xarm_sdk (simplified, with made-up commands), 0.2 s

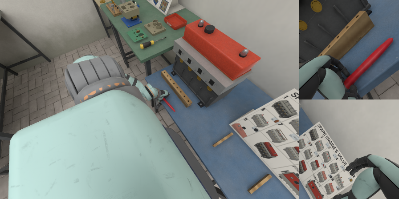R 439 -329 1104, 0 1 -100, 98 20 0, 56, tips 13 5 104, 20 74 106, 6 73 105. L 284 339 699, 0 0 -100, -100 -9 0, 13, tips 14 -21 91, 14 -57 91, 5 -37 63. Base. Head 59 60. Camera 71 57 1383, 17 43 -89, 86 -51 -8
right.set_servo_cartesian([439.3, -329.2, 1104.0, 179.7, -0.3, 101.5])
right.set_gripper_position(593)
right.move_thumb(12.6, 4.8, 104.0)
right.move_index(20.2, 74.1, 105.7)
right.move_middle(5.8, 73.2, 105.1)
left.set_servo_cartesian([284.0, 338.7, 699.3, -179.9, 0.0, -85.0])
left.set_gripper_position(139)
left.move_thumb(14.1, -21.2, 90.8)
left.move_index(14.3, -57.5, 91.5)
left.move_middle(5.3, -36.6, 62.8)
base.move(0.0, 0.0, 0.0)
head.move(59.5, 60.1)

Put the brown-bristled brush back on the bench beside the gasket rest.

right.set_servo_cartesian([439.5, -329.2, 1103.9, 179.7, -0.3, 101.5])
right.set_gripper_position(596)
right.move_thumb(12.7, 4.2, 104.0)
right.move_index(20.2, 74.3, 105.7)
left.set_servo_cartesian([284.2, 338.0, 697.9, -179.9, 0.0, -85.0])
left.set_gripper_position(131)
left.move_thumb(14.0, -22.8, 90.8)
left.move_index(14.3, -56.0, 91.5)
left.move_middle(5.1, -36.6, 63.2)
base.move(0.0, -0.2, 0.0)
